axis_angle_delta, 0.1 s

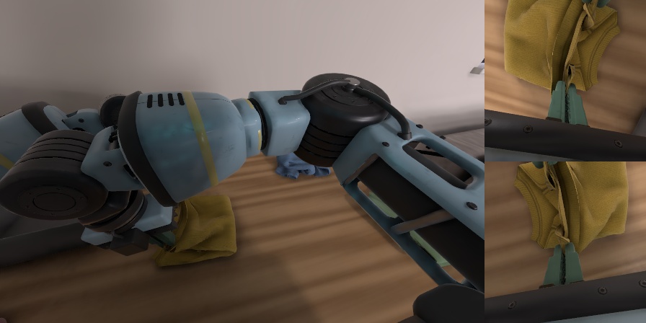R 431 79 849, 10 -17 -98, -6 -98 17, 4. L 547 69 848, -10 -17 -98, 3 98 -17, 4. Base. Head -16 38. Camera 243 -23 1166, 76 -21 -62, -27 -96 0

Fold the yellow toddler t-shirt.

right position: 0.1 1.0 -2.1; rotation: 0.75 -0.66 0.00 0.2; gripper: 0.2
left position: 0.0 1.0 -2.2; gripper: 0.0
